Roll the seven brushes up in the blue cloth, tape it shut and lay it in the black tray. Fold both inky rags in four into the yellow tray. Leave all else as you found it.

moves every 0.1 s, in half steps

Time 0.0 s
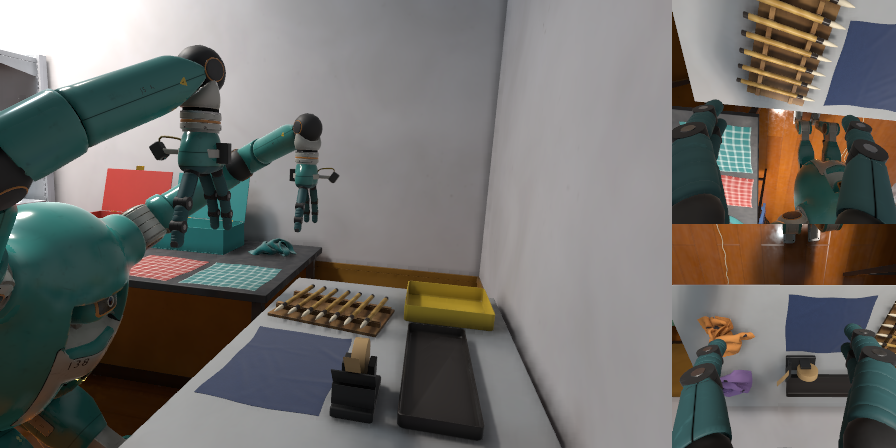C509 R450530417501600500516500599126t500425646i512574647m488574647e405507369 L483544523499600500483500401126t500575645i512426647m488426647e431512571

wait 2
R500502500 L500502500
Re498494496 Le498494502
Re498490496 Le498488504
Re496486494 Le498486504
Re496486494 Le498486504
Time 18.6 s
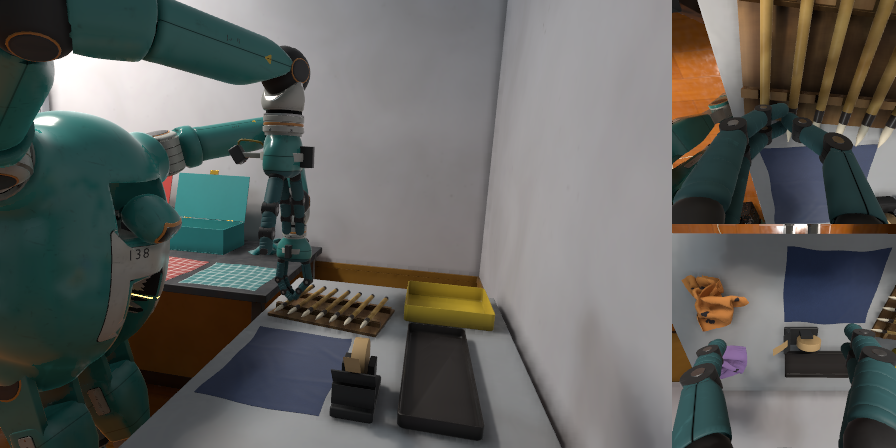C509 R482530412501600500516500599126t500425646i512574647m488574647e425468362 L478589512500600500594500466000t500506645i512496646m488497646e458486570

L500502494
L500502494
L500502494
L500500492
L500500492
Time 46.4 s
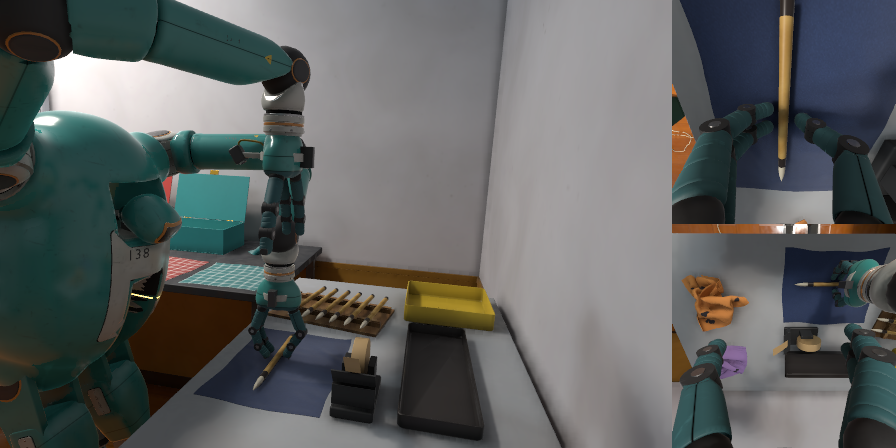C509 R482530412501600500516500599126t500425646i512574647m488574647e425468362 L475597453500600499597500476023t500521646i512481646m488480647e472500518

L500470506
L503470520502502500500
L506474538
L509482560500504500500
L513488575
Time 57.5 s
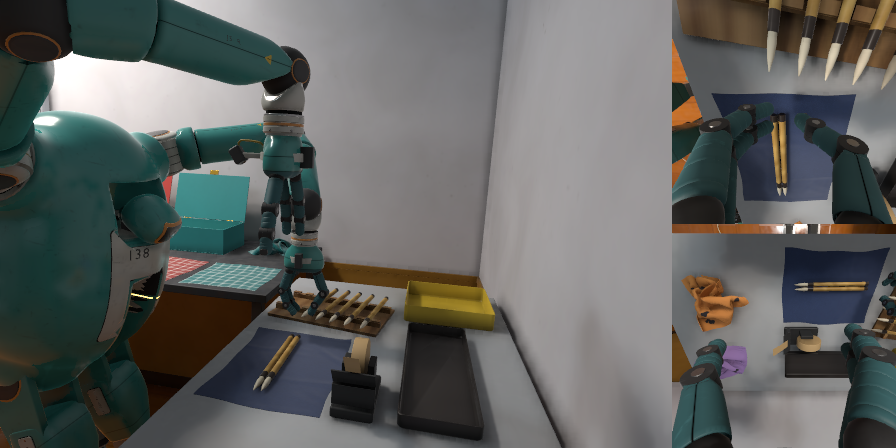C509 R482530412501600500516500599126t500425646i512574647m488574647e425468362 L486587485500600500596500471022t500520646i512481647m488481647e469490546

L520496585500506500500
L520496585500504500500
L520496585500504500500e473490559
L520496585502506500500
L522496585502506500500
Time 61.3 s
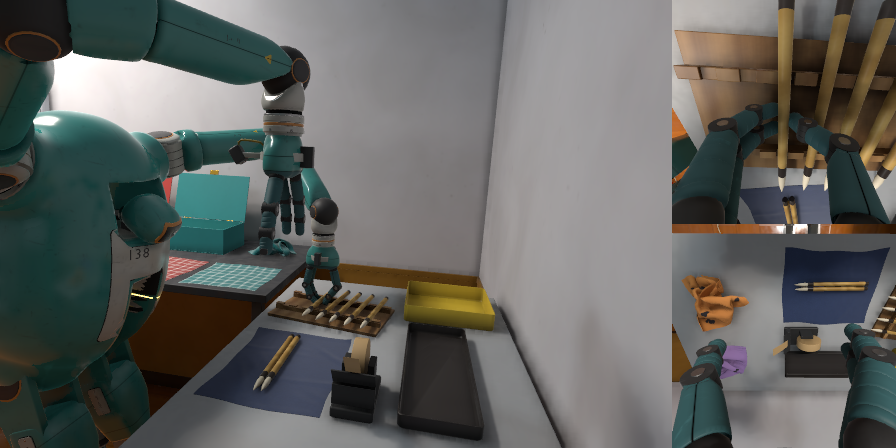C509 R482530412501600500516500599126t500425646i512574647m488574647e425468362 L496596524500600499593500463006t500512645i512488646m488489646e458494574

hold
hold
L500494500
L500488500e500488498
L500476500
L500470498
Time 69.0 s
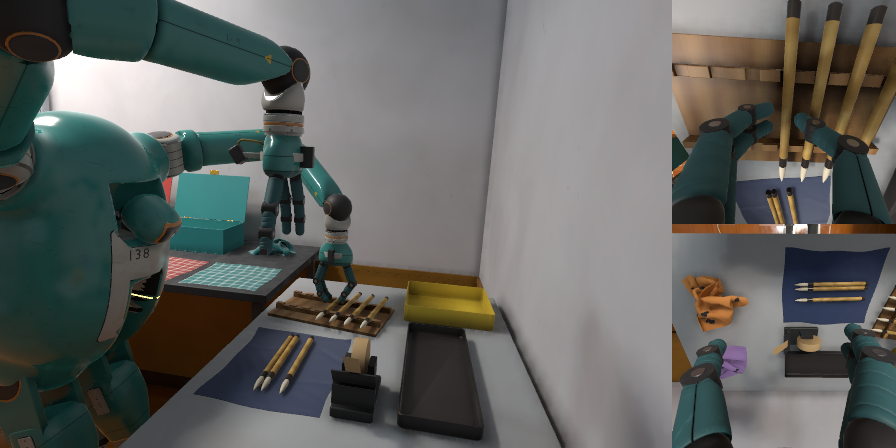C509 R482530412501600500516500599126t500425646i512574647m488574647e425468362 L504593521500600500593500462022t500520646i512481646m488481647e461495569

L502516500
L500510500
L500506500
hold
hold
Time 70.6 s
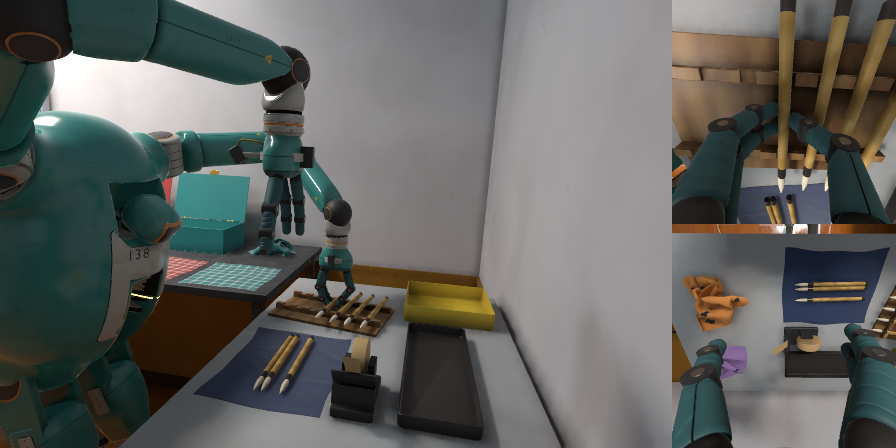C509 R482530412501600500516500599126t500425646i512574647m488574647e425468362 L504596521500600499593500462007t500512645i512488646m488489646e462497568

hold
Li500506498
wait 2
L500492500
L500484500
L500474500
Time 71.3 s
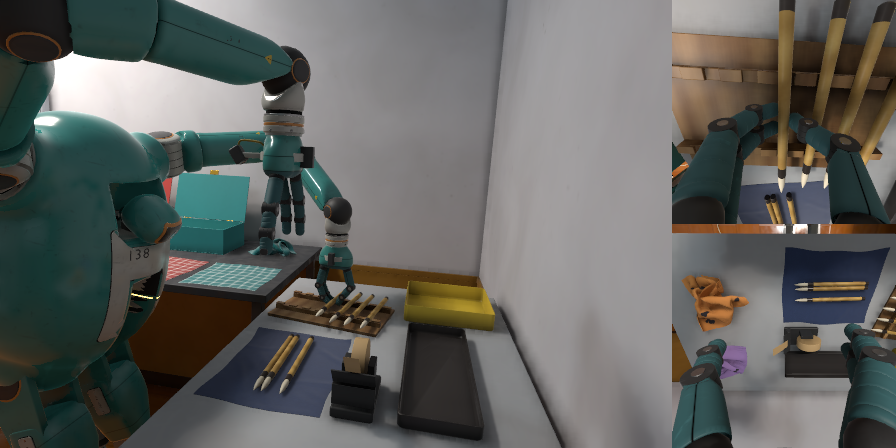C509 R482530412501600500516500599126t500425646i512574647m488574647e425468362 L504594521500600500593500462006t500512645i512488646m488489646e461496569

L498468498
L497468484500498500500
L495476466
L491490440500496500500
L490498420500494500500e528496447
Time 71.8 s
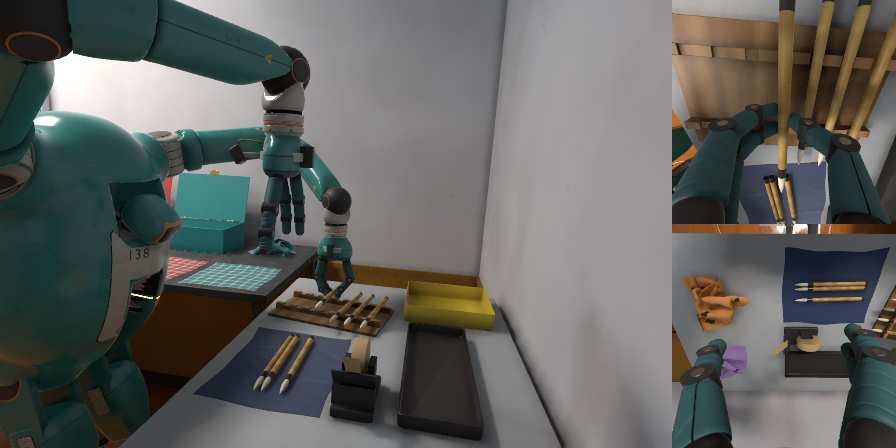C509 R482529412501600500516500599126t500425646i512574647m488574647e425468362 L503588514500600500593500464006t500512645i512488646m488489646e462493566

L490504408500494500500
L490504408500494500500
L488504408500494500500
L488504410500494500500
L488506408498494500500
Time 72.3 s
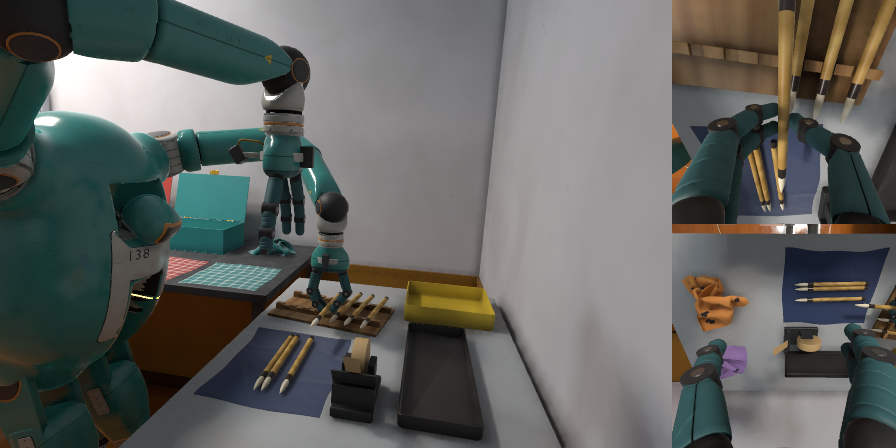C509 R482529412501600500516500599126t500425646i512574647m488574647e425468362 L500589489500600500595500469006t500512645i512488646m488489646e470494548

L488506410498494500500
L488504410498494500500
L488504408500494500500e509506422
L488504410500494500500
L488504410500494500500
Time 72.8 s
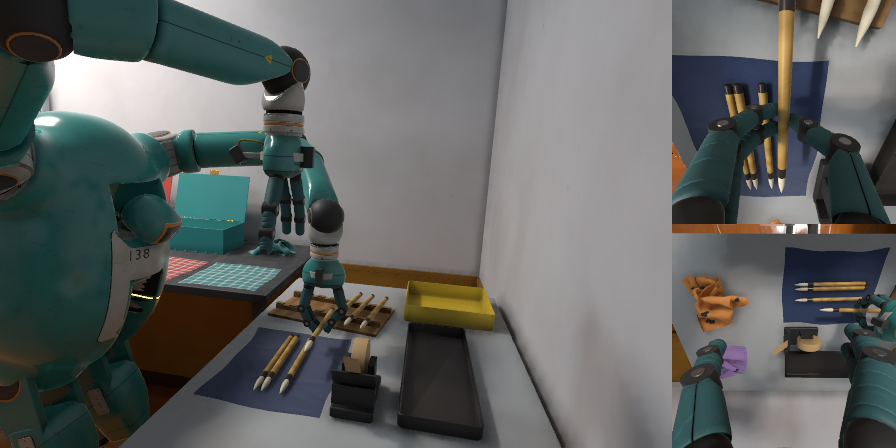C509 R482530412501600500516500599126t500425646i512574647m488574647e425468362 L496590465500600500597500475006t500512645i512488646m488489646e473497528

L488508420500494500500
L491510430
L494518454498496498500
L495524478
L498528494500500500500
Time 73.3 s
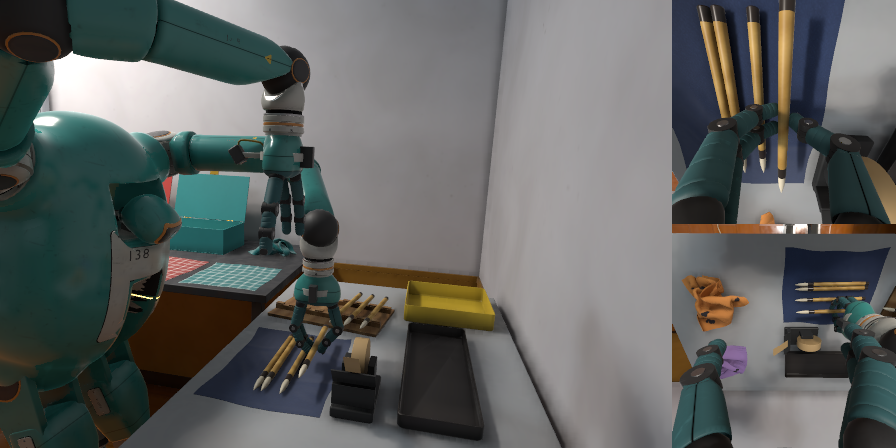C509 R482530412501600500516500599126t500425646i512574647m488574647e425468362 L494594449500600499598500479006t500512645i512488646m488489646e472503514

L498526500
L494518502
L490510502
L488504503
L486502503
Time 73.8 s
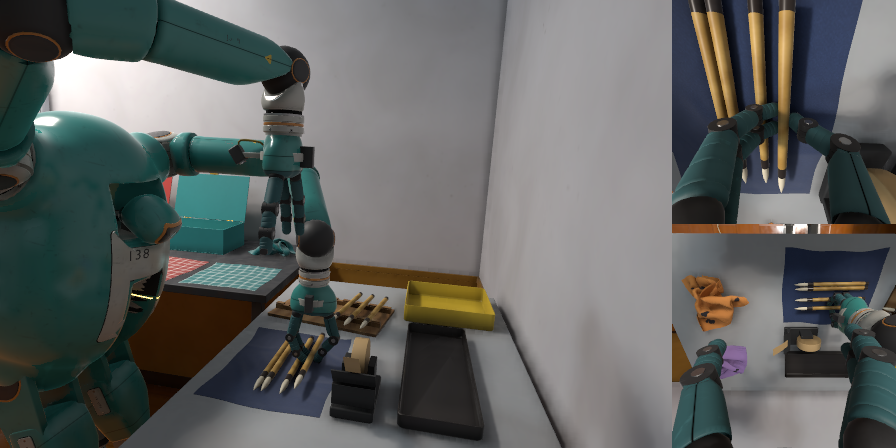C509 R482529412501600500516500599126t500425646i512574647m488574647e425468362 L492598450500600500598500478006t500512645i512488646m488489646e472505514

L484500503
L484500503
L486500503
L486500503
L488500503
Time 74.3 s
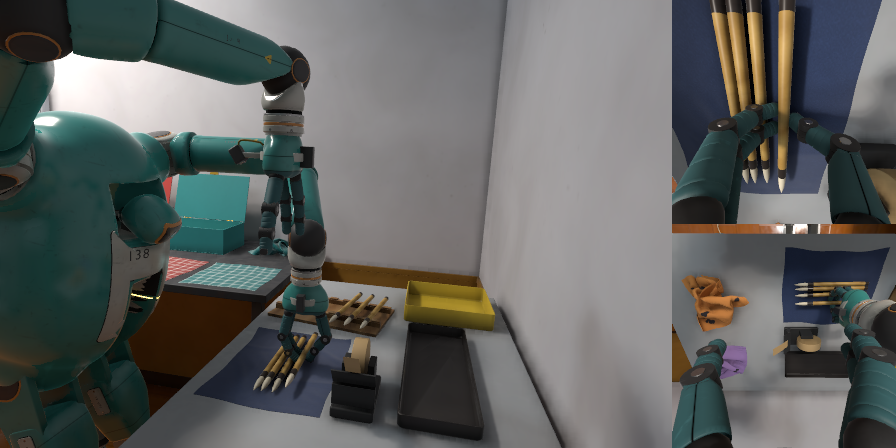C509 R482530412501600500516500599126t500425646i512574647m488574647e425468362 L488598450500600500598500478006t500512645i512488646m488489646e472503515

L492500502
hold
hold
hold
L500494500500498500500
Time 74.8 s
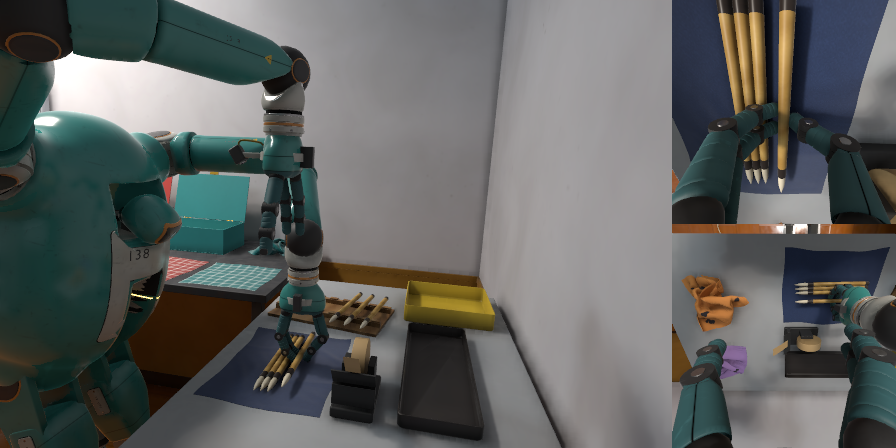C509 R482530412501600500516500599126t500425646i512574647m488574647e425468362 L487598451500600500598500478006t500512645i512488646m488489646e472503515

L500490500
L496488502500498500500t500493498i500507498
L490490502
L486494503500498500500
L486498503
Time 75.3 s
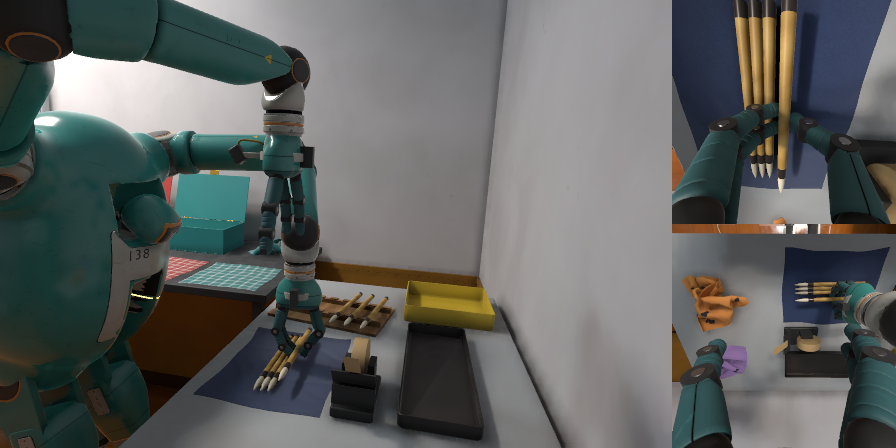C509 R482530412501600500516500599126t500425646i512574647m488574647e425468362 L485596451500600500598500480006t500512645i512489646m488489646e472501516

L492500500
hold
hold
hold
Lt500494498i500505498m500505499
Lt500498499i500502499m500502499
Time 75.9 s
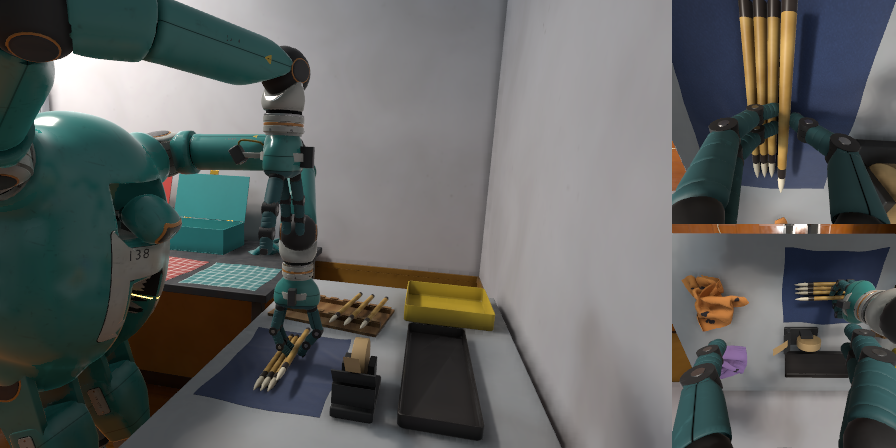C509 R482530412501600500516500599126t500425646i512574647m488574647e425468362 L484596451500600500598500480007t500513646i512489646m488489647e472501516

Lt500501500i500499500m500499500
Lt500502500i500498500m500498500
Lt500503500i500497500m500497500
Lt500504500i500496500m500496500
Lt500506500i500494500m500494500
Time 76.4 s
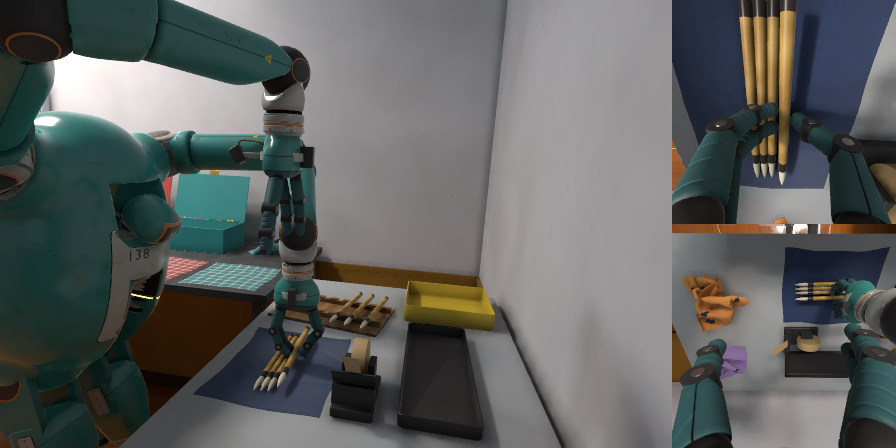C509 R482530412501600500516500599126t500425646i512574647m488574647e425468362 L484596451500600500598500480013t500516646i512486646m488486647e472501516

hold
hold
Lm500498500
hold
hold
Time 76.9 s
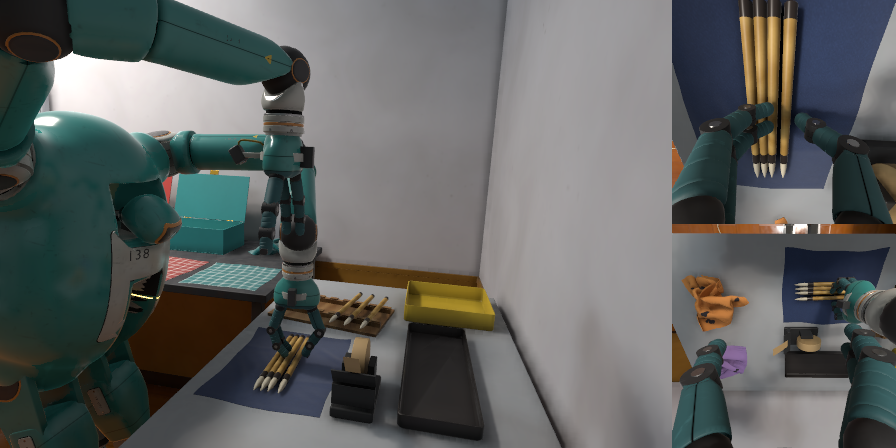C509 R482530412501600500516500599126t500425646i512574647m488574647e425468362 L484596451500600500598500480023t500521646i512481647m488481647e472501516

hold
L500494500
L500486502
L502476502
L502468508
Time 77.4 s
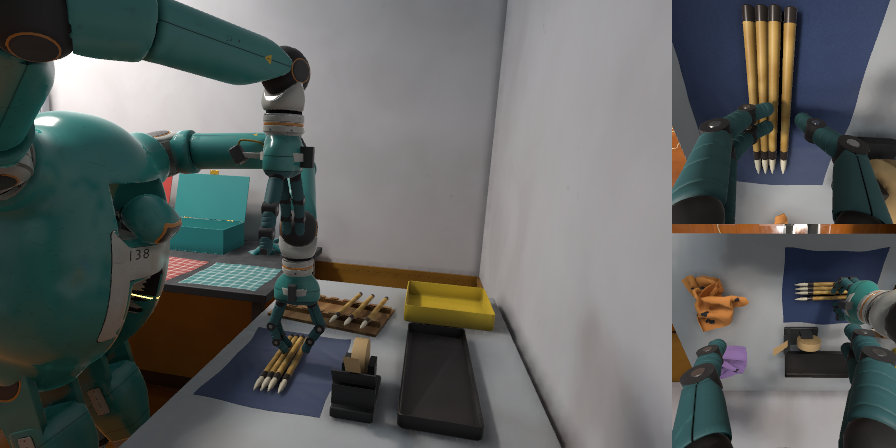C509 R482530412501600500516500599126t500425646i512574647m488574647e425468362 L484593452500600500598500480023t500521646i512481647m488481647e472499517

L509468524500502500500
L518476541500504500500
L527484563500506500500
L534490579500506500500
L536496587500506500500e495488568
